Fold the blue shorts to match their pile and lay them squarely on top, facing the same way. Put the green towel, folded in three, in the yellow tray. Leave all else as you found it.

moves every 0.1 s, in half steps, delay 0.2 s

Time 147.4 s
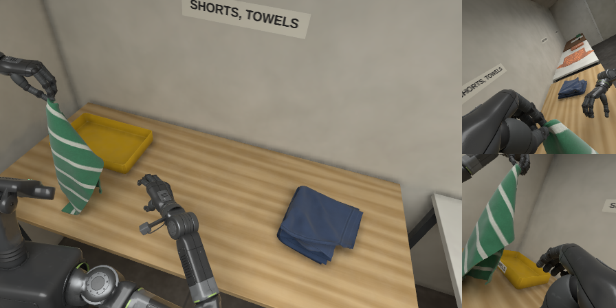C544 R443704406443570544475435572070t515504625i521589625m504589625r487589622l473590609e505719304 L376632437544590494410543489000t520455622i522441626m503448624r487450622l473448609e309666413

hold
hold
hold
hold
hold
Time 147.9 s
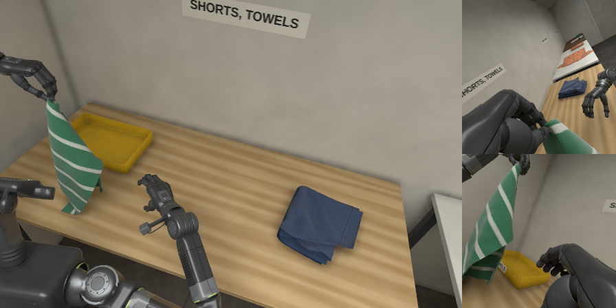C544 R443704406443570544475435572070t515504625i521589625m504589625r487589622l473590609e505719304 L376632437544590494410543489000t520455622i522441626m503448624r487450622l473448609e309666413

hold
hold
hold
hold
hold
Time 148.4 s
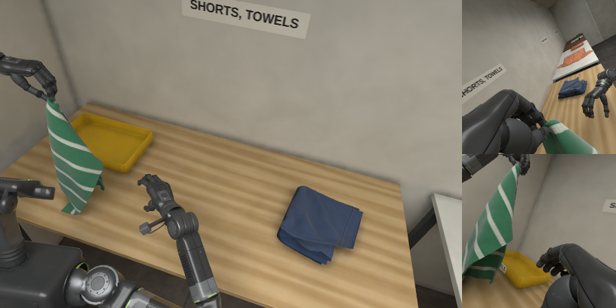C544 R443704406443570544475435572070t515504625i521589625m504589625r487589622l473590609e505719304 L376632437544590494410543489000t520455622i522441626m503448624r487450622l473448609e309666413

hold
hold
hold
hold
hold
hold
